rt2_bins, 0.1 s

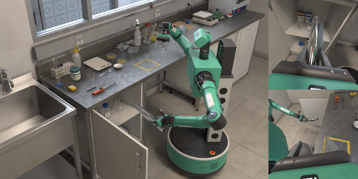R 372 -216 1090, 26 72 -64, 93 -35 -2, 84. L 462 302 717, 64 -62 -45, -69 -72 0, 48. Camera 611 2112 2155, 0 -84 -54, -100 1 0

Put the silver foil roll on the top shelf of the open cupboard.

0 128 128 128 128 128 128 60 133 129 116 126 128 135 156
